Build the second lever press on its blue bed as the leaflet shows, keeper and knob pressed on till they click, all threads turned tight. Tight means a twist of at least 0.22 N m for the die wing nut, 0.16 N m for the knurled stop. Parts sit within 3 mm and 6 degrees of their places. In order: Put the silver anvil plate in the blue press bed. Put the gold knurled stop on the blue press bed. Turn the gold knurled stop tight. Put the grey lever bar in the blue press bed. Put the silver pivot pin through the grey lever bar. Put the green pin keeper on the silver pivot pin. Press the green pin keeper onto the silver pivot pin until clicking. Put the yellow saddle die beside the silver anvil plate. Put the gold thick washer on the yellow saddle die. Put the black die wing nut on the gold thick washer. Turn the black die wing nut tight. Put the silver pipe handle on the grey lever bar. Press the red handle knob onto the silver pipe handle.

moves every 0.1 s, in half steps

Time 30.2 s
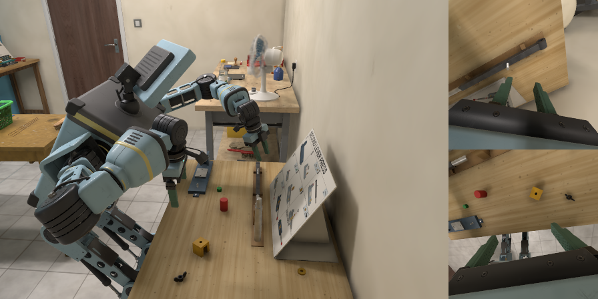C525 R464632456502598519490519402110e417602388 L543657559533594500565478573044e481598622

L624514503470462485500
L622522503470462485500
L610536501470464487500
L596546499472468489500
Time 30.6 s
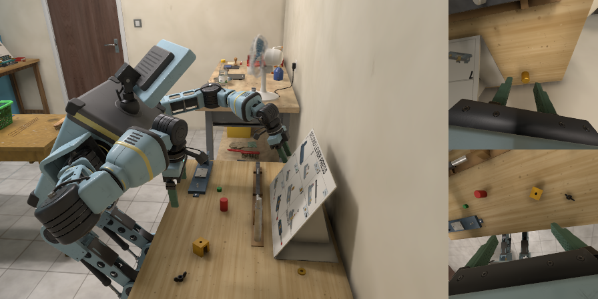C525 R464632456502598519490519402110e417602388 L566661561542590491543489590044e486607615

L568550496480478491500
L538544493488488494500
L516528494
hold
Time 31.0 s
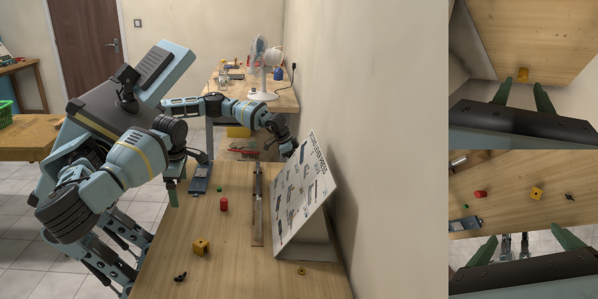C525 R464632456502598519490519402110e417602388 L579671560548587486528500596044e488615609

hold
hold
hold
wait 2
L500500498
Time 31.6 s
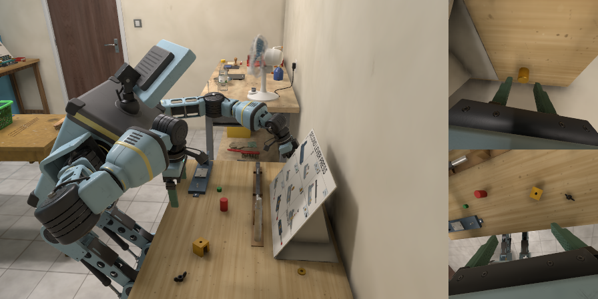C525 R464632456502598519490519402110e417602388 L579671560548587486529499596044e488615609

hold
hold
hold
L508514500
L514528498
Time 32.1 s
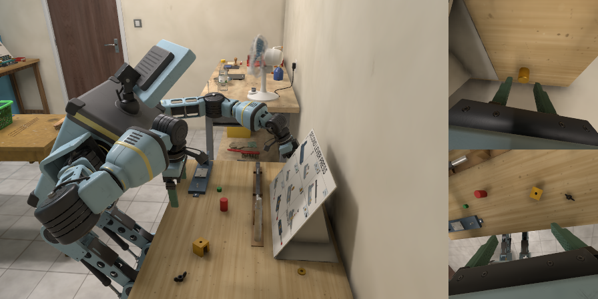C525 R464632456502598519490519402110e417602388 L579672560548587486529500596044e488615608

L516532496498500500500
L516526496
L516526498
L514524496
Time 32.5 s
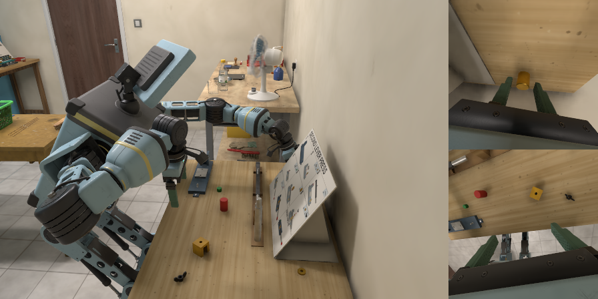C525 R464632456502598519490519402110e417602388 L583678559548587485529500596044e489620603

L510516496
L504504498
hold
hold
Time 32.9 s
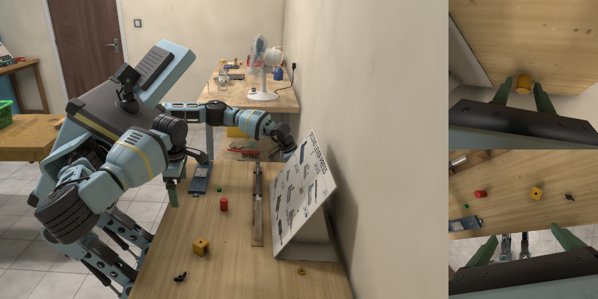C525 R464632456502598519490519402110e417602388 L584680559548587485529500596044e489622601

L500500500500500500474
hold
hold
hold
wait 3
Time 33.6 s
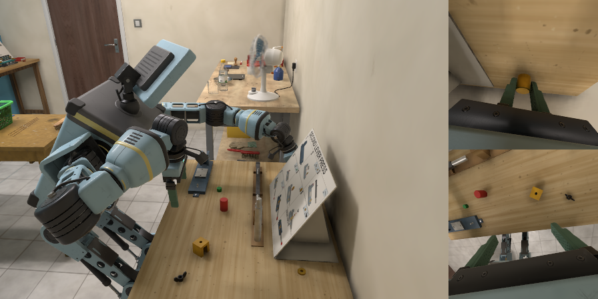C525 R464632456502598519490519402110e417602388 L584680559548587485529500596028e489622601

hold
L498494500502502500500
L486470500504510504500
L470442499508522506500
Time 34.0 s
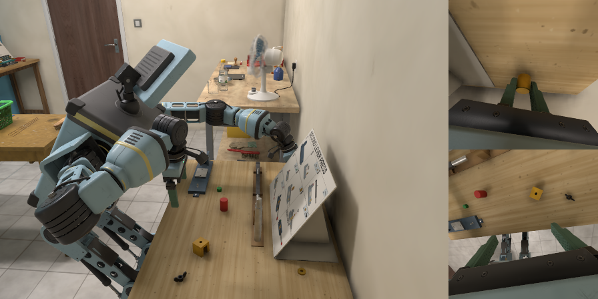C525 R464632456502598519490519402110e417602388 L583678559546587485532499595027e489620602

L436428494512540510500e491446552
L404432489516556514500e486444564
L384444485518564515500e480456567
L375460479514566518500e481464555
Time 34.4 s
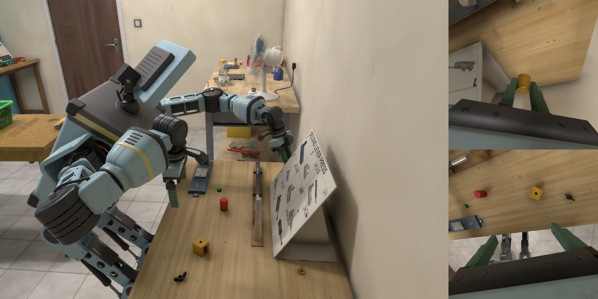C525 R464632456502598519490519402110e417602388 L565664556533592480564493576027e486610615

L371470476512568516500e481476549
L369474474508568514500e483484540
L369484472504568514500e485490534
L369488472502570514500
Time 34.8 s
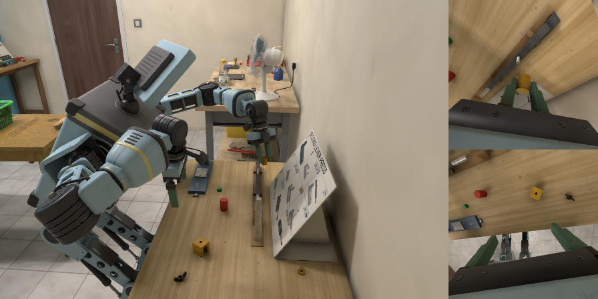C525 R464632456502598519490519402110e417602388 L541659551516596476591496542027e482605624

L367492470498570512500
L369498470496568512500
L367500470492570512500
L369502470488568512500e498516508
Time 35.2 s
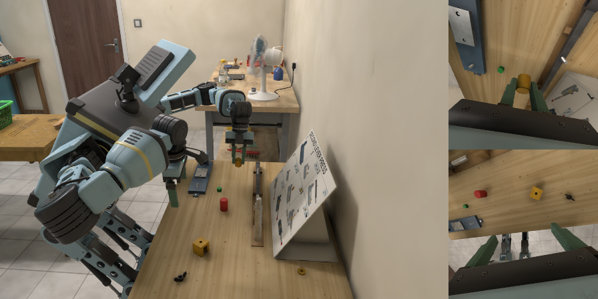C525 R464632456502598519490519402110e417602388 L513657545495596472600503491027e480607629

L369508470484568510500e500520504
L371512470482566508500e502526502
L375520469480564509500e506532494
L389524471478558509500
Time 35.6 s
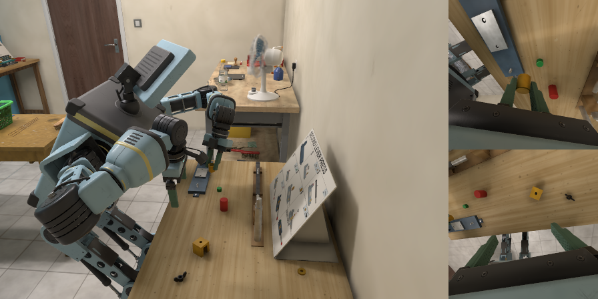C525 R464632456502598519490519402110e417602388 L485659538475592469583505445027e480612630

L419532478482544508500
L456534489488528504500
L480532495
L494526498498504502500
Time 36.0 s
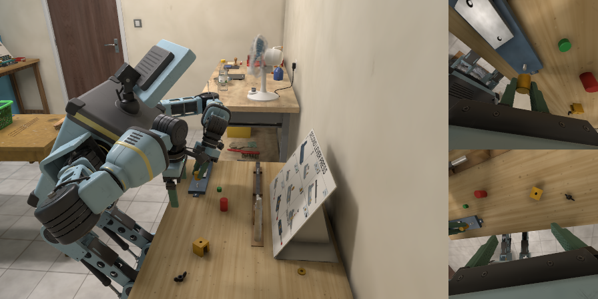C525 R464632456502598519490519402110e417602388 L470667535462587468564500423027e481619628

L500514500
L500504500
L500500500
hold
L500502500
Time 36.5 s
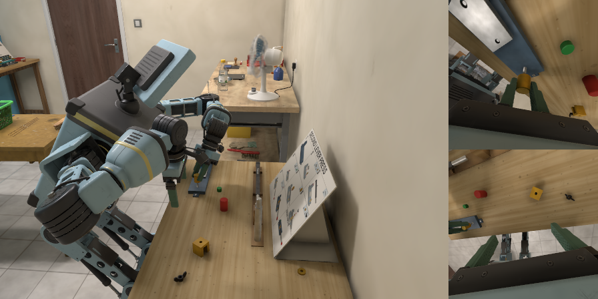C525 R464632456502598519490519402110e417602388 L470669534461587468564500423027e481621628

L500508502500500498500
L500514502
L500512502500500498500
L500508500
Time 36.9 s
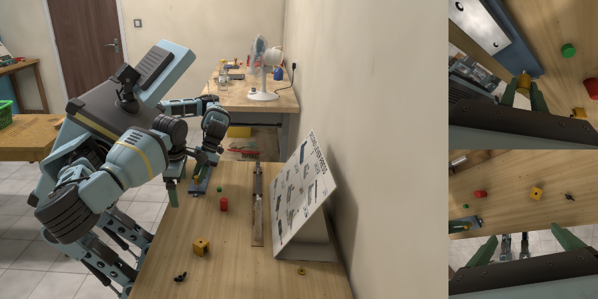C525 R464632456502598519490519402110e417602388 L470671535463587468563499423027e481622629

L500508500
L500508500
L500508500
L500510500
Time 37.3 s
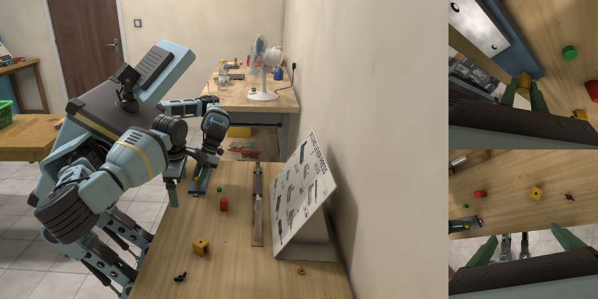C525 R464632456502598519490519402110e417602388 L470673535463587469563499423027e481623628

L500510500
L500510500
hold
hold
hold
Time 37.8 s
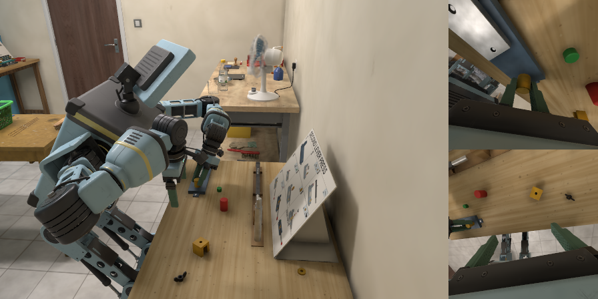C525 R464632456502598519490519402110e417602388 L470674535462587469563499423027e481624628

L500504500500500500512
hold
hold
hold
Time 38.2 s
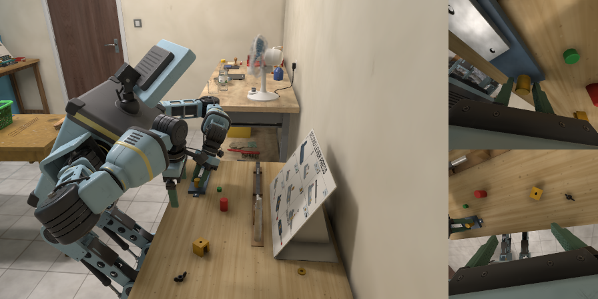C525 R464632456502598519490519402110e417602388 L470675535462587469564500423039e481624628

L500500498502482498500e498476506
L502500498506450494500
L502500500510428492500
L502500500512422494500
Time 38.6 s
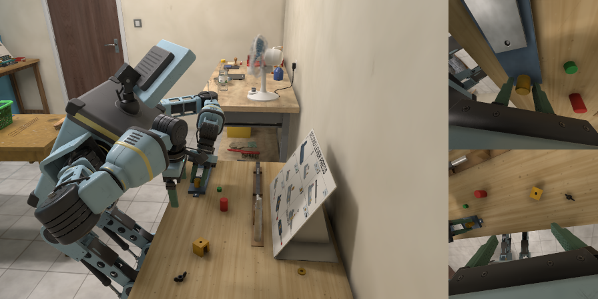C525 R464632457502598519490519402110e417602388 L470675535480590462588500452039e479619632

L504500500512420496500e498470502
L504500500512420496500
L502500500514418498500e511500478
L502500500514416500500
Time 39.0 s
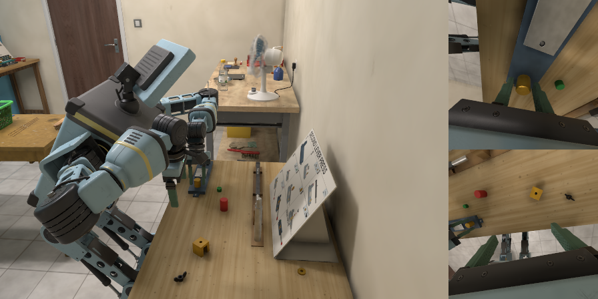C525 R464632456502598519490519402110e417601388 L471675535503594466600500510039e480615630

L504500502514412502500
L504502502514408506500
L502500502512404508500e522490437
L500500502512398512500
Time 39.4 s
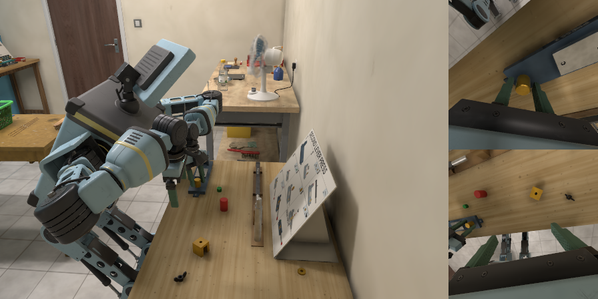C525 R464632456502598519490519402110e417601388 L471675535516597484570500571039e485615619

L500498502510390516500
L502498502508384518500e511500454
L500500502504384518500
L498500502498384518500e502506488
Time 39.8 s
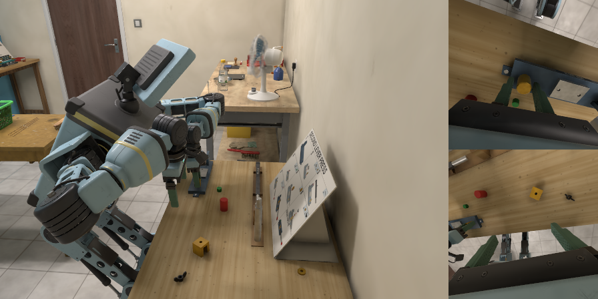C525 R464632456502598519490519402110e417601388 L471675535509600500492501600039e488615610

L498500502494384518500
L500498500494408514500
L500500500498456506500
L500500500
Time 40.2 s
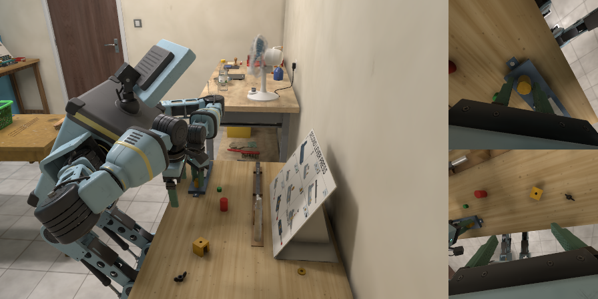C525 R464632456502598519490519402110e417601388 L471675535500600500443500582039e487617611

L500500500500500500500
hold
L500500500500500500478
hold
hold
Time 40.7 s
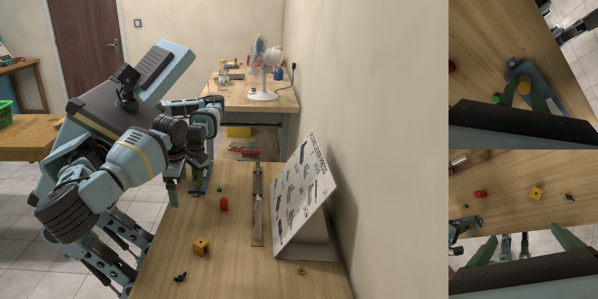C525 R464632457502598519490519402110e417601388 L471675536500600500443500582027e487617611

hold
L502500498498526500500
L502500498498570500500
L502500498500600500500e500496496
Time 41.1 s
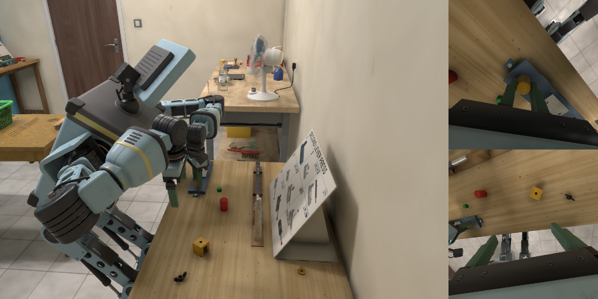C525 R464632456502598519490519402110e417601388 L471675536500600500463500593027e487617611

L500500498500612500500
L500500498500612502500
L500500498500612502500
L500500500500612500500e500496500
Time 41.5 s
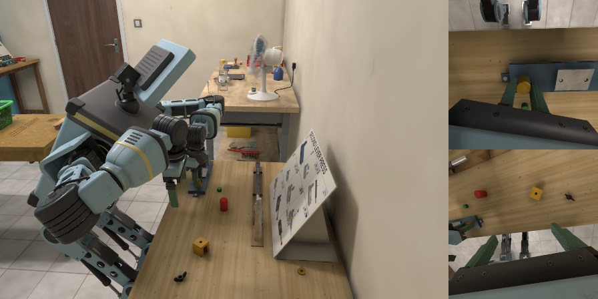C525 R464632456502598519490519402110e417601388 L471675535500600500544500590027e487618611

L500500500500612500500
L500500500502610500500
L500500502502612500500
L500500502502612500500e500494500
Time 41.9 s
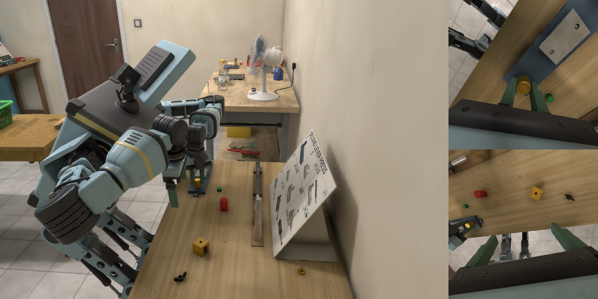C525 R464632456502598519490519402110e417602388 L471675535500600499596500528027e487618611

L502500502502610500500
L502500502502612500500
L502500502502612500500
L504500502502610500500e500494498
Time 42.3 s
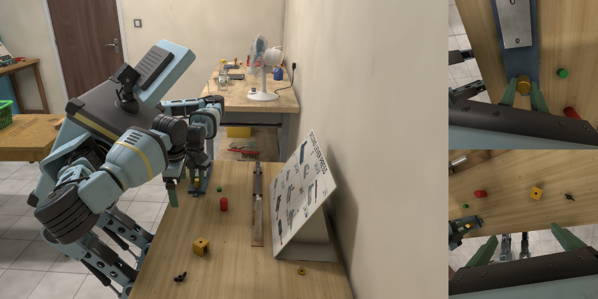C525 R464632456502598519490519402110e417602388 L471675535500600499586500449027e487618611

L504500502502610500500
L504500502502610500500
L506500502502610500500
L506500502502612500500e500494498
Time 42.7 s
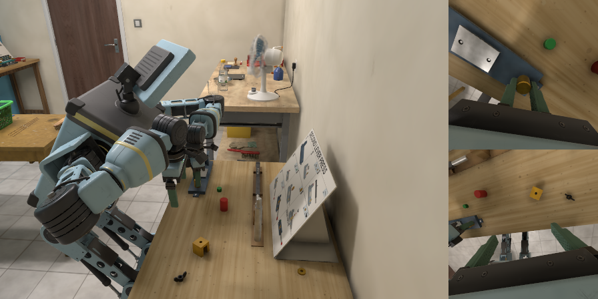C525 R464632456502598519490519402110e417602388 L470675535500600499530499405027e487618611

L506500502502610500500
L506500500502612498500
L506500500502610498500
L506500500502612498500e500494494
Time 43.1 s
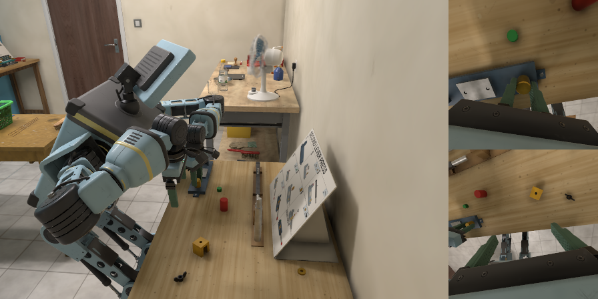C525 R464632457502598519490519402110e417602388 L470675536499600499442499419027e487618611

L506500500502610498500
L506500498502610498500
L506500498502612498500
L506500498502588498500e502494498
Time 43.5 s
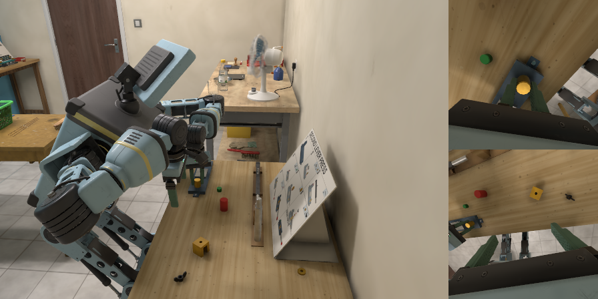C525 R464632457502598519490519402110e417602388 L471675536499600499401499488027e487617611

L504500498500542498500
L504500498500510498500
hold
hold
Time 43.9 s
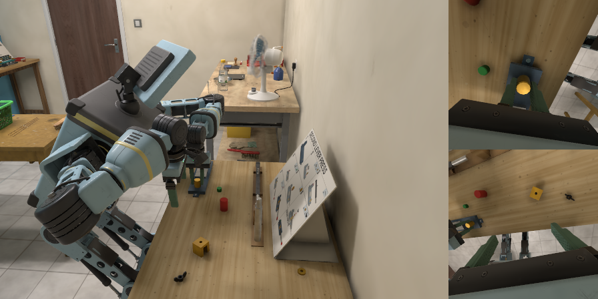C525 R464632457502598519490519402110e417602388 L471675536499600500400499507027e487617611

L504500496500498498512
hold
hold
hold
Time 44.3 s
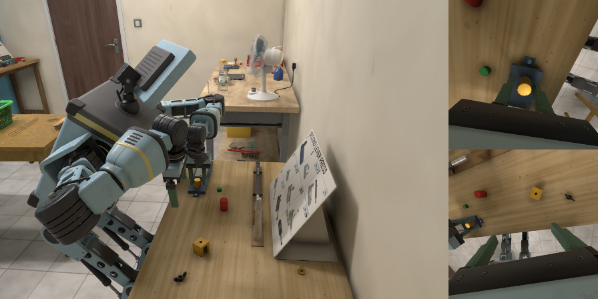C525 R464632456502598519490519402110e417602388 L471675535500600499400500507039e487617611

L500500502500474500500
L500500502500428500500
L500500500500394500500
L500500500500380498500e500496496
